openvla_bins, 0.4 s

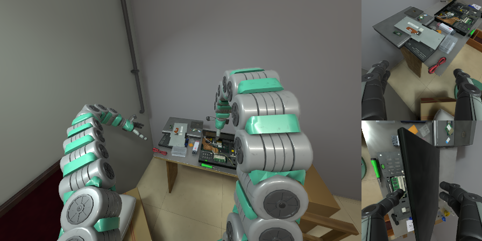R 239 74 869, 9 62 78, 26 -77 58, 73, tips 0 -46 145, 12 44 146, -12 44 146. L -260 79 934, 64 42 64, 41 51 -76, 126, tips 0 75 145, 12 -74 147, -12 -74 147. Camera 750, 0 -83 -56

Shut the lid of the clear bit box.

134 108 138 129 128 128 148 128 128 128 128 128 128 128 128 128 128 128 128 128 128 128 255 128 128 128 128 128 128 128 128 128
